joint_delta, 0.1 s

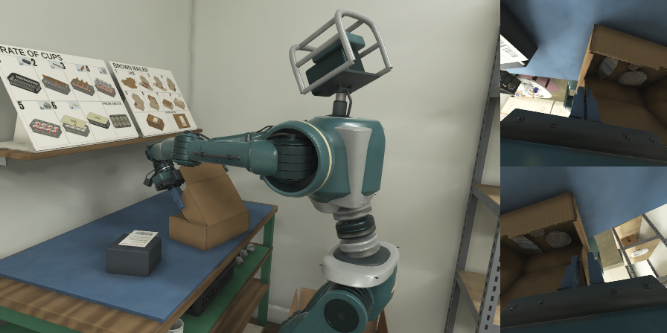R joints 88 6 -105 36 -60 112 33, 499 -119 142, -62 0 -79, -3 -100 3, 16. L joints 88 6 -106 36 -59 112 33, 498 114 143, -62 0 -78, 3 -100 -2, 2. Torso joints 362. Base. Camera -321 973 518, 53 -82 -19, -83 -55 6

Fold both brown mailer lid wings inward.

R501505502507501496501505 L499498500495501503497499 B500500500
